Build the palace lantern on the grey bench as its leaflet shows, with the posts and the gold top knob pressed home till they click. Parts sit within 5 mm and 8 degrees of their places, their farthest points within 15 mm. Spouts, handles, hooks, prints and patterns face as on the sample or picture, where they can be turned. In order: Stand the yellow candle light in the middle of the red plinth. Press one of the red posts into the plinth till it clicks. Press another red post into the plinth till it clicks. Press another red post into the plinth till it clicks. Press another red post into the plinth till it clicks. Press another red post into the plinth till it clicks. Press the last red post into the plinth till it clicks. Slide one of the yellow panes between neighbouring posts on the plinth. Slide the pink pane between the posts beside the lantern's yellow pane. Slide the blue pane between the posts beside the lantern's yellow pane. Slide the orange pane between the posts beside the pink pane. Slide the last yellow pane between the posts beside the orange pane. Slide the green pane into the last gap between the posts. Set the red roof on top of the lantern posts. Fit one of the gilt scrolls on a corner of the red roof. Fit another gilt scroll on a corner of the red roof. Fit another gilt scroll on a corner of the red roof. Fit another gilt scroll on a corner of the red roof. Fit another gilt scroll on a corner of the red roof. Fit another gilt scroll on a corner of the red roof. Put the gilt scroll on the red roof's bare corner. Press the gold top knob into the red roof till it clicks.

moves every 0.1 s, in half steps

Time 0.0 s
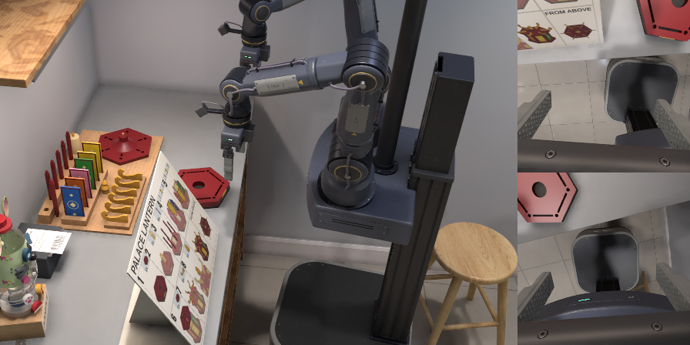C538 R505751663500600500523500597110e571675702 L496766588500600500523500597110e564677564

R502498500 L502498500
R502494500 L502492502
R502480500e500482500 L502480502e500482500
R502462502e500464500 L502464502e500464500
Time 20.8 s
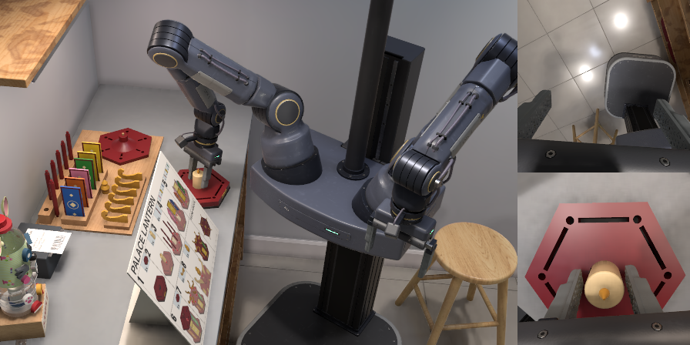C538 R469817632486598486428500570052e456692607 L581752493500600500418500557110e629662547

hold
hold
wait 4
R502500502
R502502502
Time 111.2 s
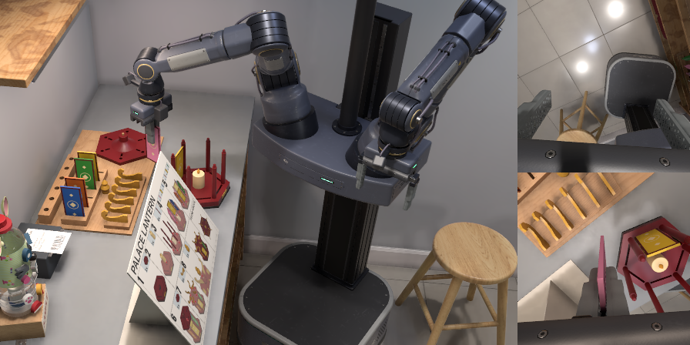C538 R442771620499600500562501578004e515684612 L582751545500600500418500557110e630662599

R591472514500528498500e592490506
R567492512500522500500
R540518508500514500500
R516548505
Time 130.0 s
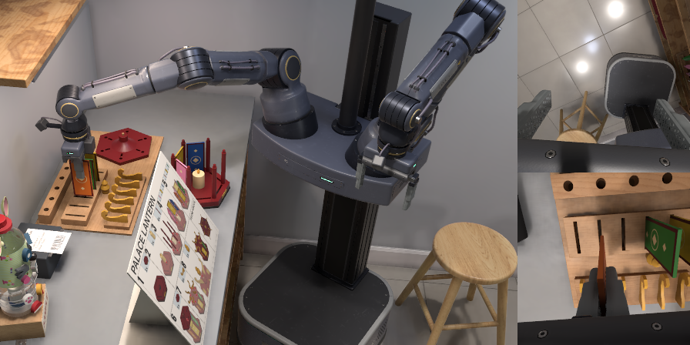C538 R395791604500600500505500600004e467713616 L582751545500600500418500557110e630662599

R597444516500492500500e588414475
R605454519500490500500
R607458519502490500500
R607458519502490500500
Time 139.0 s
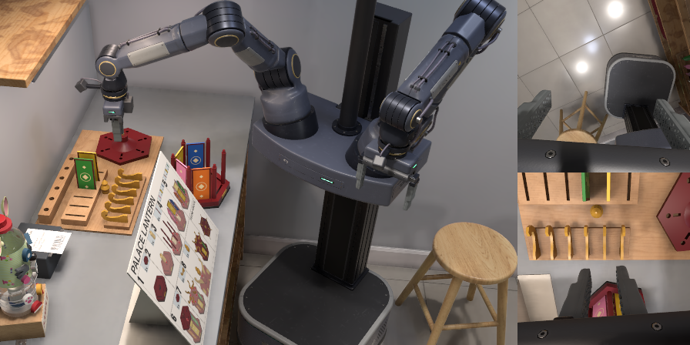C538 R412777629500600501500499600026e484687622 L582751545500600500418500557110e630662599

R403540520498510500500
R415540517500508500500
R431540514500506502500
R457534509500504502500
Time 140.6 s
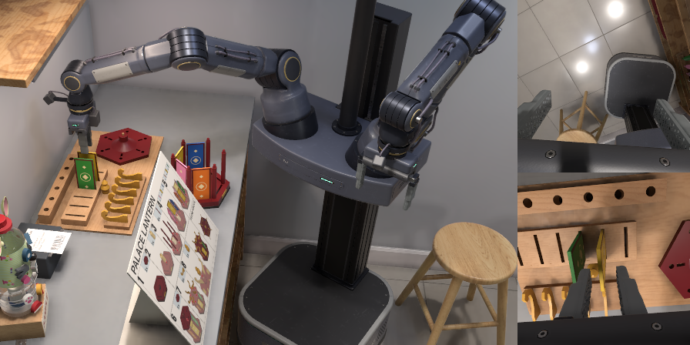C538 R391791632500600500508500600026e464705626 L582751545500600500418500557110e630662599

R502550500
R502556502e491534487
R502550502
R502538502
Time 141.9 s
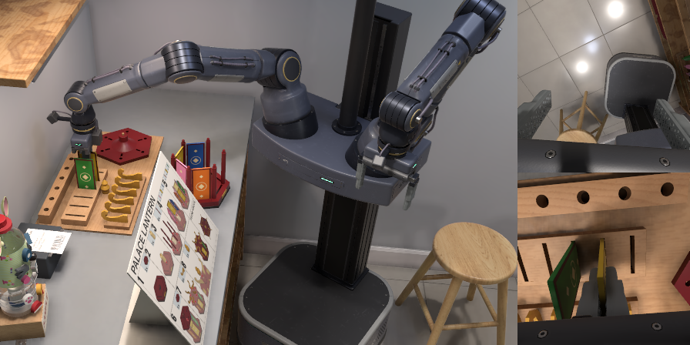C538 R391806632500600500508500600004e461713624 L582751545500600500418500557110e630662599

R502468500
R502442500
R506422500500502500500
R518414501500510500500
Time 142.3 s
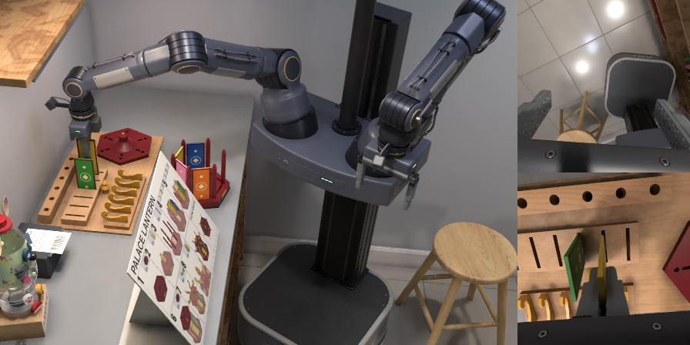C538 R391793632499600500509500600004e463706625 L582751545500600500418500557110e630662599

R530414502500516500500e536450496
R542426499500522498500e545454489
R550442497500526498500e549458487
R558452498500532500500
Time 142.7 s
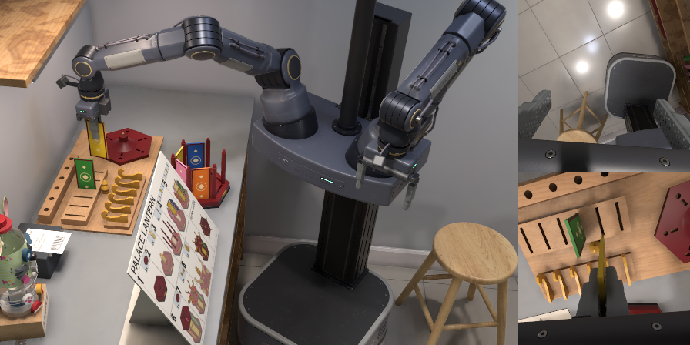C538 R401778632500600500527500596004e473695623 L582751545500600500418500557110e630662599

R566460498500536500500
R570468498500538500500
R568476498500538498500
R566482498500536498500
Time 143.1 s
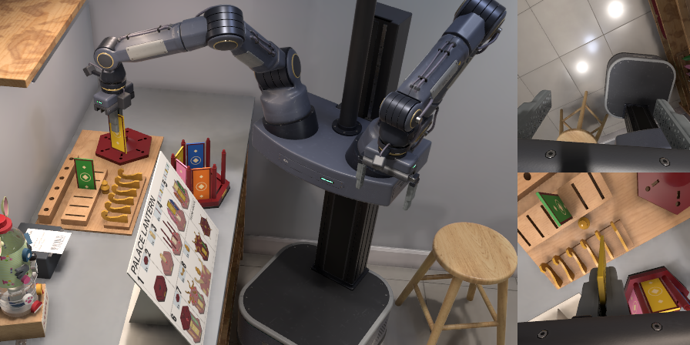C538 R415772631500600500553500585004e487686620 L582751545500600500418500557110e630662599

R566486498500536500500e559484480
R568486498500536500500
R568486498502536498500
R568486498500538498500
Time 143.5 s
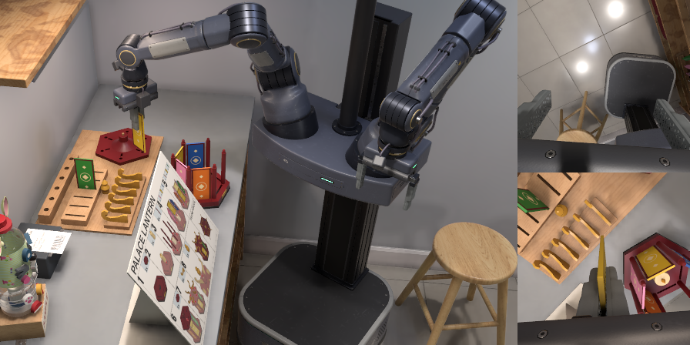C538 R430769630500600500575500566004e500682617 L582751545500600500418500557110e630662599

R568486498500538500500
R566486498500536500500e567500482
R568486498500536500500
R568486498500538498500
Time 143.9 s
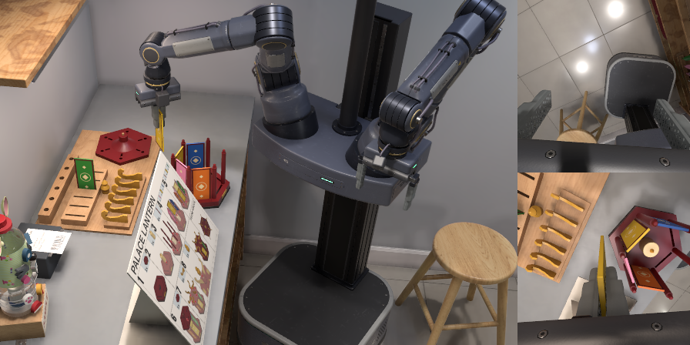C538 R445766629499600500590501543004e516681614 L582751545500600500418500557110e630662599

R568486498500538498500
R566486498500536500500
R566488498500536500500
R568486498500538498500
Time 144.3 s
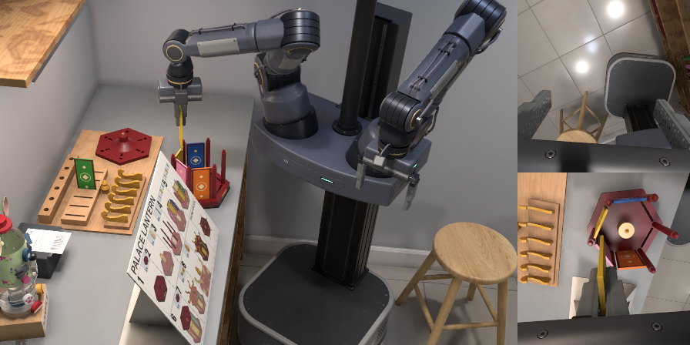C538 R460763628499600500599501515004e532683612 L582751545500600500418500557110e630662599

R568486498500538498500e575526491
R566488500500536500500
R566492500500536500500
R564500498500536498500
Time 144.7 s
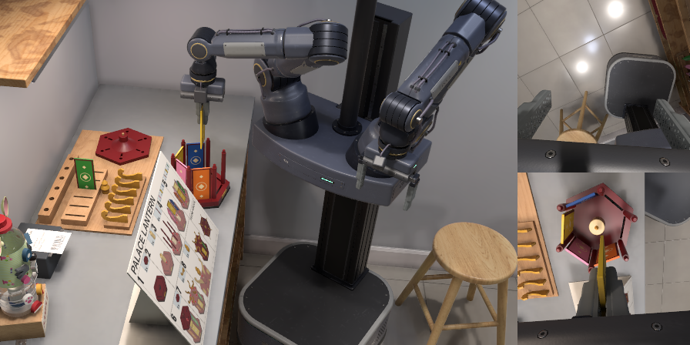C538 R475761628499600500599501487004e548689611 L582751545500600500418500557110e630662599

R560512498500534498500
R548530501500526498500
R536550502500518500500
R518574501500510500500e507540476
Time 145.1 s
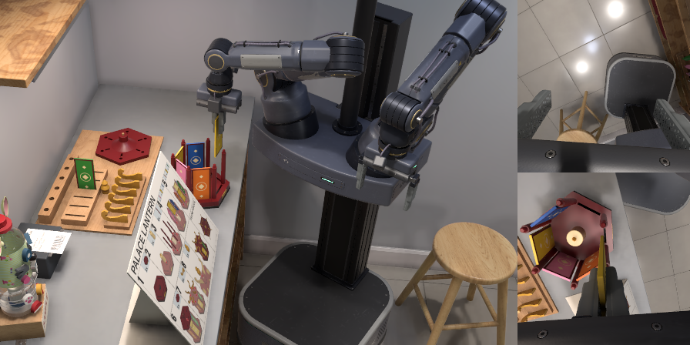C538 R484770627500600500595501470004e559697611 L582751545500600500418500557110e630662599

R506594502500504500500e486540467
R500604504e472540462
R500602504e470540464
R500584502e472536470
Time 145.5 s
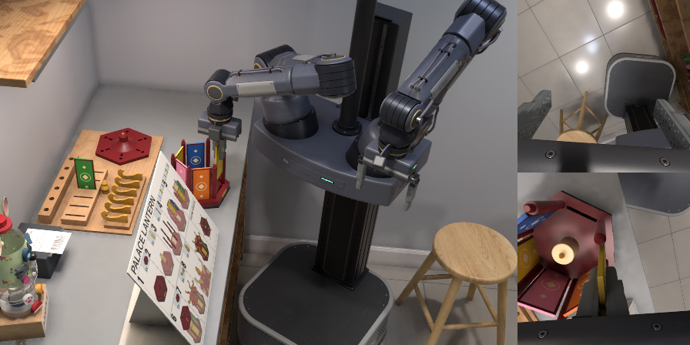C538 R484792627500600501595500468004e554706602 L582751545500600500418500557110e630662599

R500564502e477532477
R500542504e485522485
R500522504e491512491
hold
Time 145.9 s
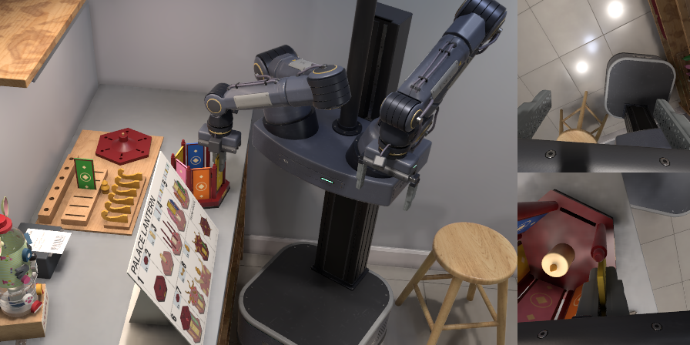C538 R484800627500600500595500469004e551711599 L582751545500600500418500557110e630662599

R500500502
hold
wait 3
R498500502
hold
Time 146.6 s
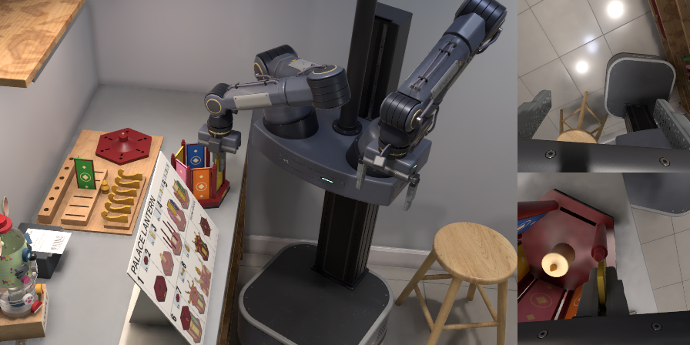C538 R484800627500600500595500469004e551712599 L582751545500600500418500557110e630662599

hold
hold
R500502504
R500506504
R500508504
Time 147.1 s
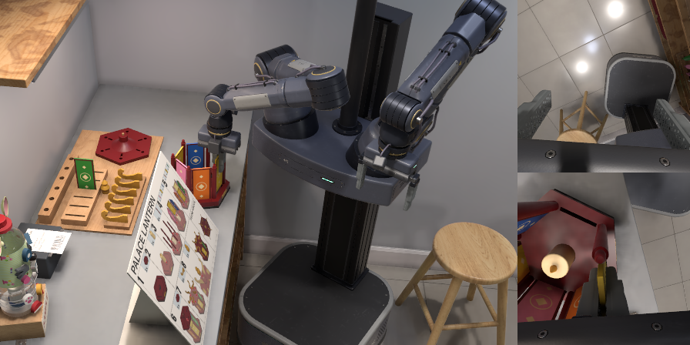C538 R484801627500600500595500469004e550712598 L582751545500600500418500557110e630662599

R500510502
R500510502
R500510502
R500510502
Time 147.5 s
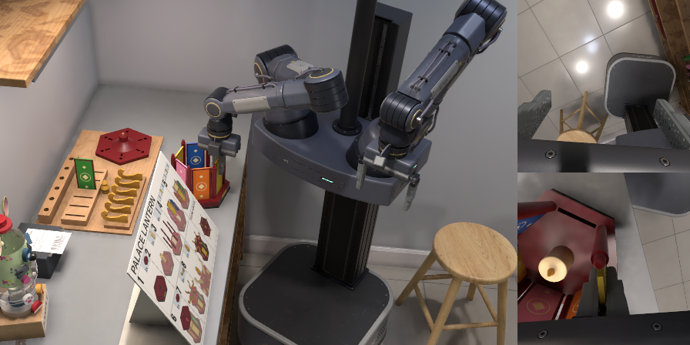C538 R484804627500600500595500469004e549713597 L582751545500600500418500557110e630662599

R500512502
R500510504
R500510504
hold
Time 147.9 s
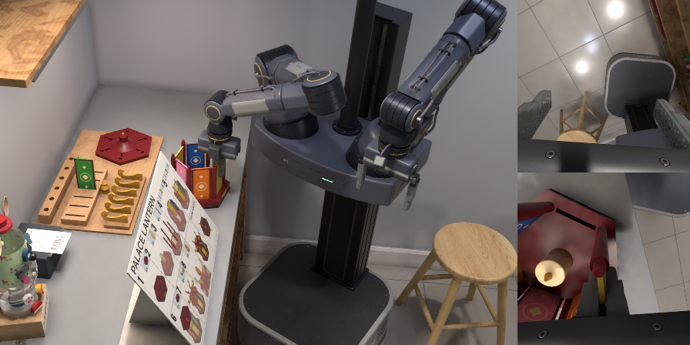C538 R484806628500600500595500469004e548714597 L582751545500600500418500557110e630662599

R500502502500500500522
R500502502
hold
hold
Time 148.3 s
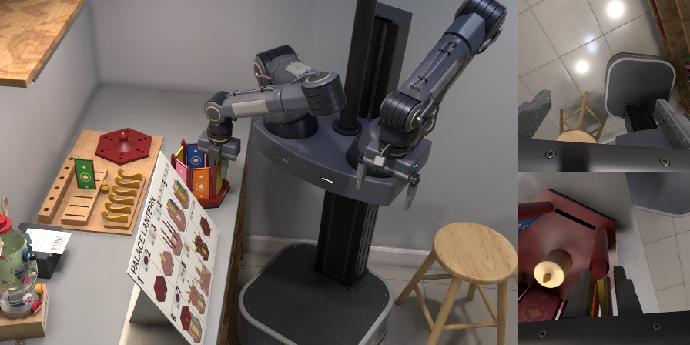C538 R484806627500600500595500469026e548715596 L582751545500600500418500557110e630662599

hold
hold
hold
R500486502
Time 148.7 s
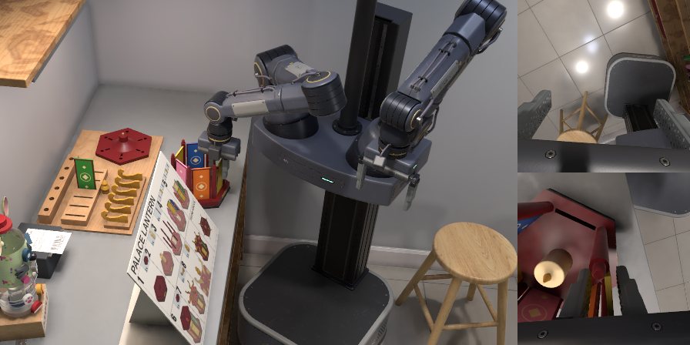C538 R484806627500600500595500469026e548715596 L582751545500600500418500557110e630662599

R500468502e511484511
R496442502e517470519
R492422501500496500500e518458525
R488412501500492500500e514452529
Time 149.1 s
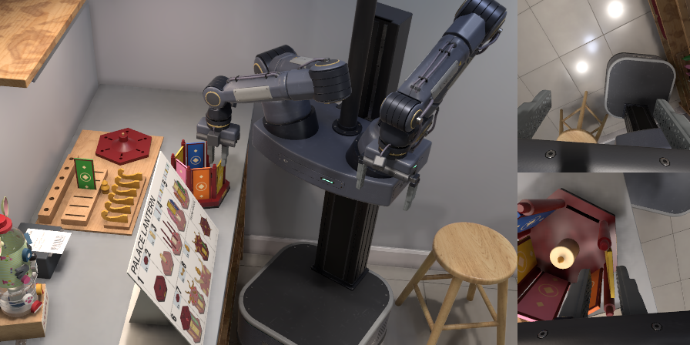C538 R483792627500600500596500471026e551708600 L582751545500600500418500557110e630662599

R482410501500488500500e506454526
R472416500500484500500e491458521
R462422500500480500500e479458517
R456434501500478500500e467462512
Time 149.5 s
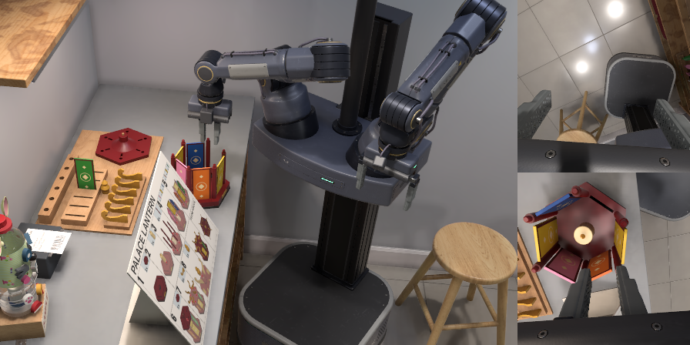C538 R476775627500600500598500483026e550698605 L582751545500600500418500557110e630662599

R454448501500474500500
R448458501500470500500
R444470501500470500500
R438478498500466500500
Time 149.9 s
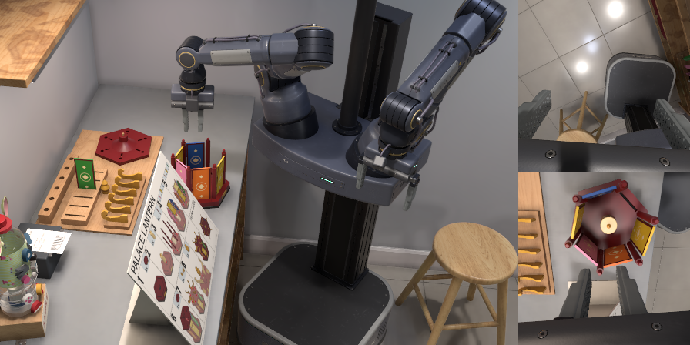C538 R465766627500600500600500505026e540691607 L582751545500600500418500557110e630662599

R434486498500462500500
R432496500500462500500
R430502500500462500500e428490503
R430508498500462500500e430496502
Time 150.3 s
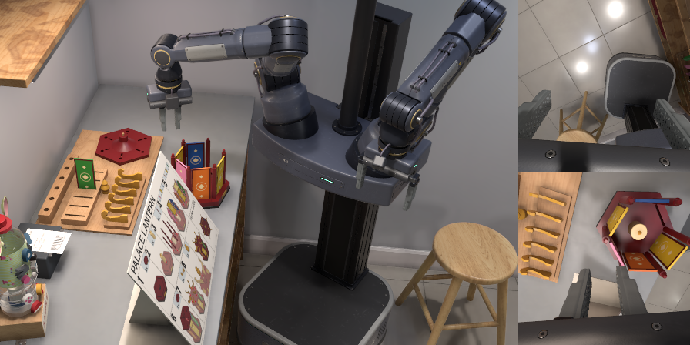C538 R449766626501600500594499534026e525686609 L582751545500600500418500557110e630662599

R432514498500462502500e430498506
R432518500498462502500e429500508
R434520500498462500500
R430522498500462500500
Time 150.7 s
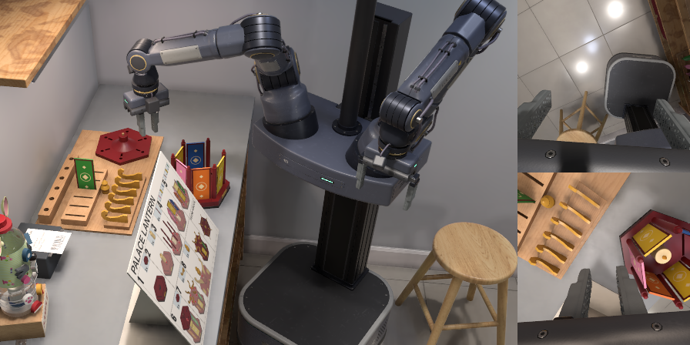C538 R434770625501600500580499560026e509686610 L582751545500600500418500557110e630662599

R430524498500462502500
R432524498498462502500
R432522500498462500500
R432522500500462500500e435528510
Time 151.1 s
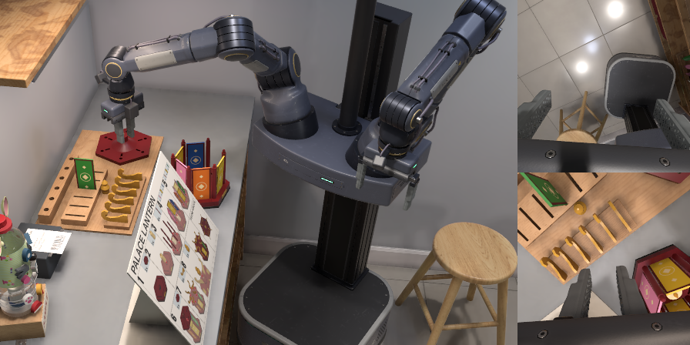C538 R419775624501600500559499581026e493690613 L582751545500600500418500557110e630662599

R432524498500462502500e439534508
R432524498500462502500e437534512
R432524498498462502500e437534516
R434524498498462500500
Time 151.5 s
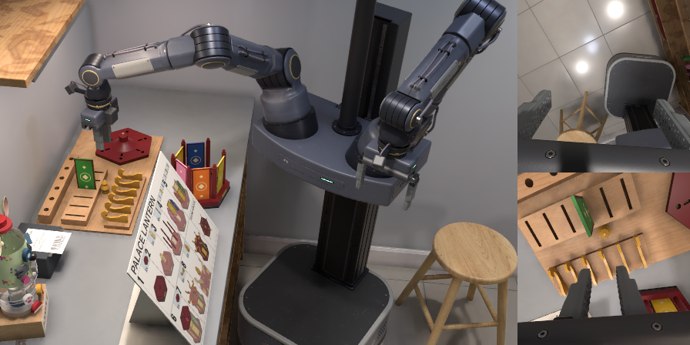C538 R403781624500600500533500594026e479697616 L582751545500600500418500557110e630662599

R434526498500464500500
R440528498500468502500
R450530499500472502500
R468526500498480502500
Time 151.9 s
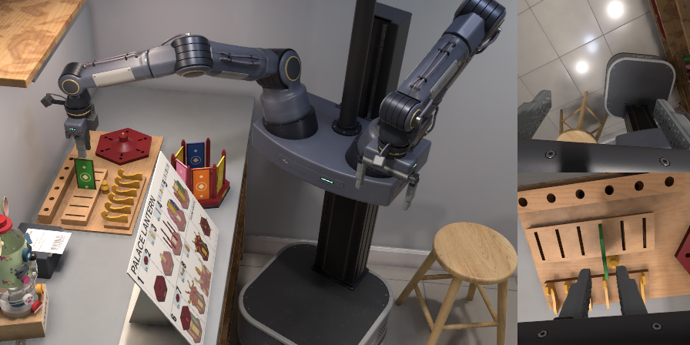C538 R391788623500600501510499599026e467706621 L582751545500600500418500557110e630662599

R486518501498490500500
R496508502
hold
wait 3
R504498500
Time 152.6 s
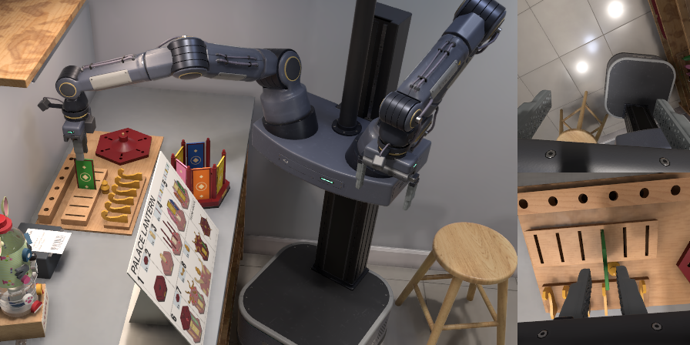C538 R389790623500600500507500600026e464709622 L582751545500600500418500557110e630662599

hold
hold
hold
R502506500
R502516500500502502500
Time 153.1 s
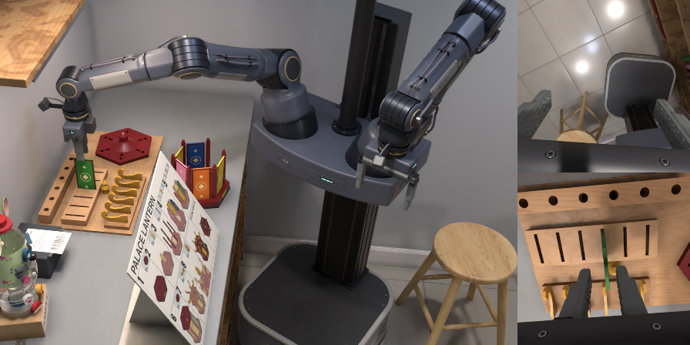C538 R390790623500600500507500600026e465709621 L582751545500600500418500557110e630662599

R502534500
R502548500500500500500
R502554502e491536491
R500550502
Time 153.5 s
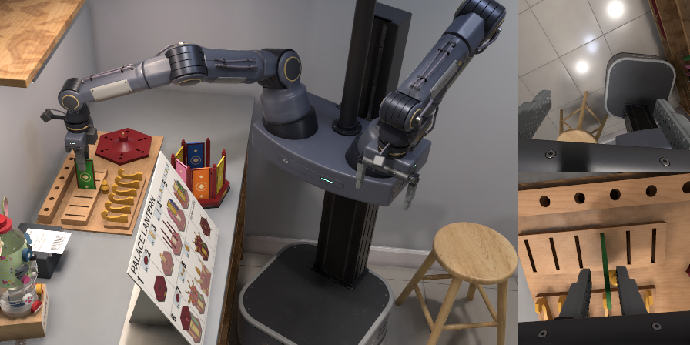C538 R390800623500600500508500600026e463714620 L582751545500600500418500557110e630662599

R502538502
R502522500500500500474
R502510500
hold
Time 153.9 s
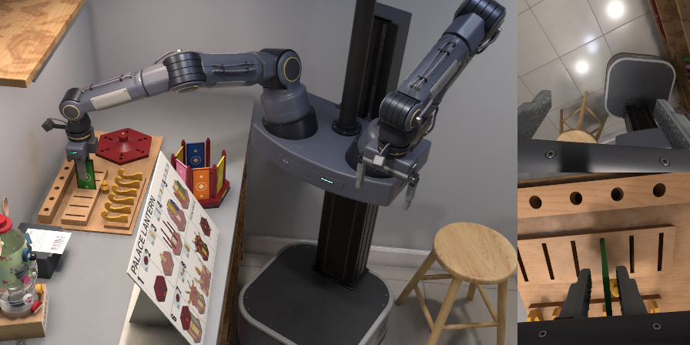C538 R390806623500600500508500600026e462718620 L582751545500600500418500557110e630662599

hold
hold
hold
R502498502
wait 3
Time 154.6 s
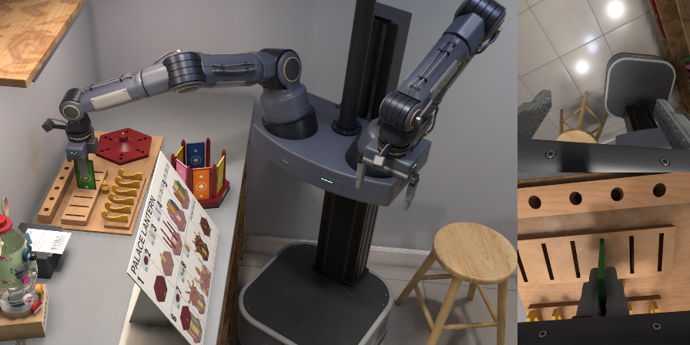C538 R390806623500600500508500600004e462718620 L582751545500600500418500557110e630662599

R502486500
R502468500
R504444502
R506424502
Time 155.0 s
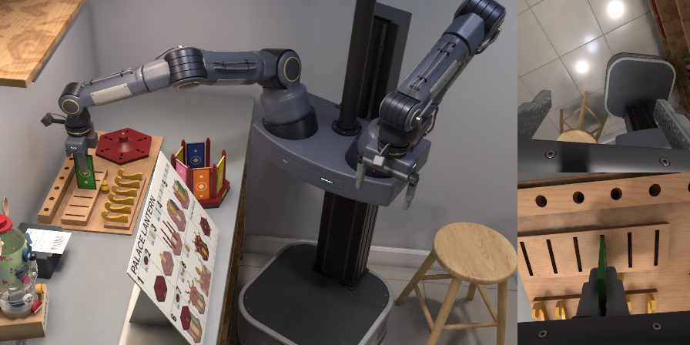C538 R390800623500600500508500600004e463713620 L582751545500600500418500557110e630662599

R516414505500504500500e524454500
R528416506500508500500
R546424509500510500500
R561432516500514500500
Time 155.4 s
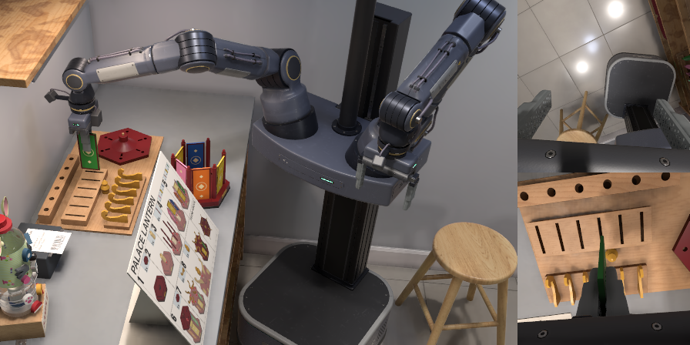C538 R396782624500600500513500599004e471701620 L582751545500600500418500557110e630662599

R577444519500518500500
R587456519502520500500e575444487
R597468522502522498500e583450487
R603476522500524498500e585454493
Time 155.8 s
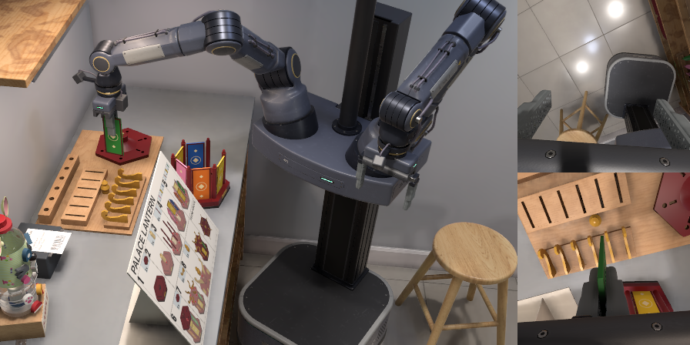C538 R414772628500600500528500596004e488687618 L582751545500600500418500557110e630662599

R603478524500526500500e586458497
R607478525502526500500e592462500
R603478524502524498500e590470502
R605478525500526498500e596474504
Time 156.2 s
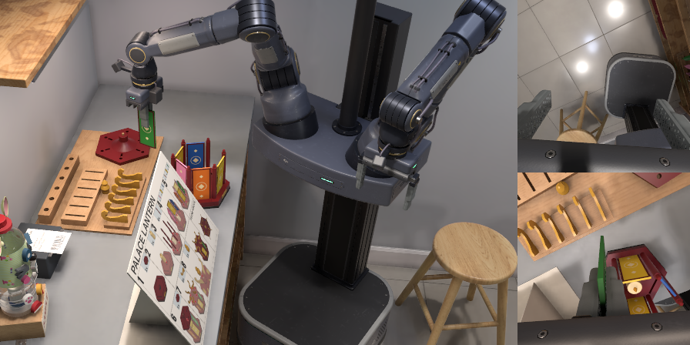C538 R437767633500600500545500589004e508678619 L582751545500600500418500557110e630662599

R605480525500526500500e600482504
R605480527502524500500e604492502
R605478525502524498500e604502502
R605480525500526498500e608510505
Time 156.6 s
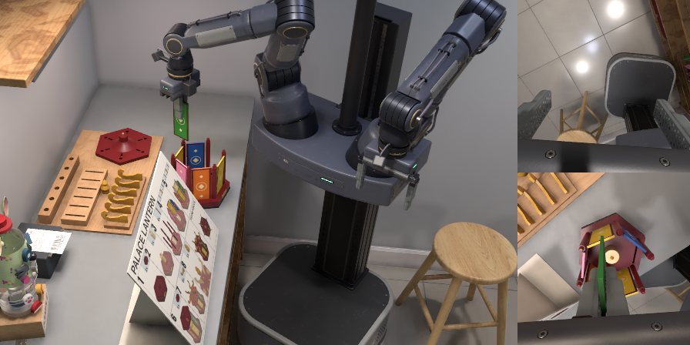C538 R460763638500600500561500579004e531676620 L582751545500600500418500557110e630662599

R597488524500524500500
R591498524502522500500
R567524518502516498500
R541552511500510498500
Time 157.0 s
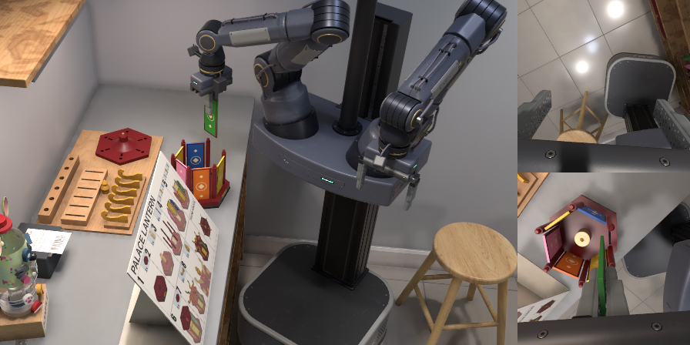C538 R479764642500600500573500568004e550680621 L582751545500600500418500557110e630662599

R520578507500506500500
R504594504e452506471
R498604502e426506465
R498600502e414508467
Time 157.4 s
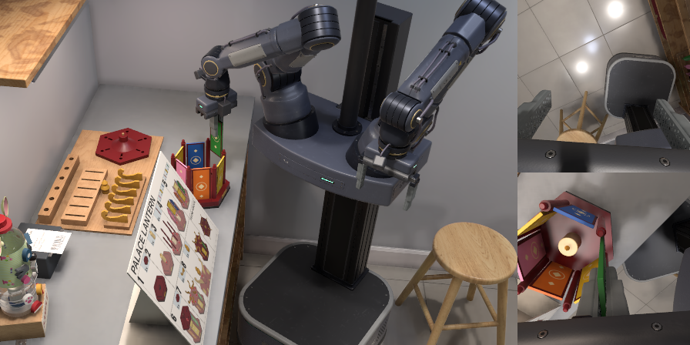C538 R481784643500600501575500566004e541682616 L582751545500600500418500557110e630662599

R500586504e418512471
R500568504e431516476
R502542502
R502520502
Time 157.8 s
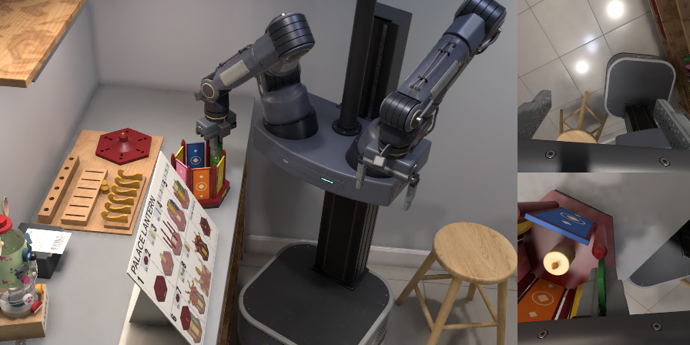C538 R481799643500600501575500566004e526685610 L582751545500600500418500557110e630662599

R500506502
R500502502
hold
hold
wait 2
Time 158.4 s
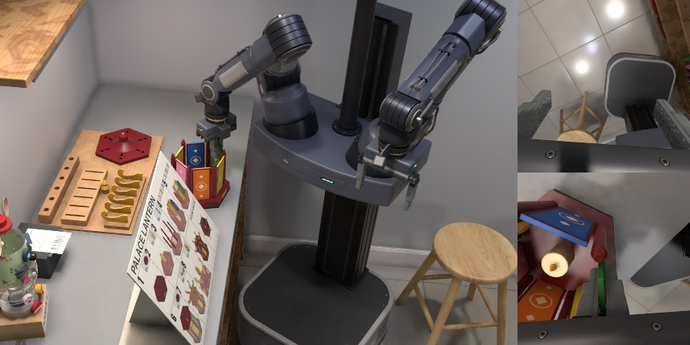C538 R481800643500600500575500566004e525686610 L582751545500600500418500557110e630662599

R498500502
hold
hold
R500500502
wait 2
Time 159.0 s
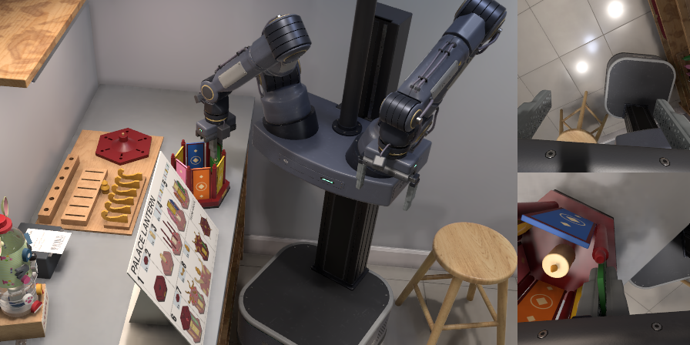C538 R481801643500600500575500566004e524686610 L582751545500600500418500557110e630662599

R500502502
R500504502498500498500
R500508504
R500510504
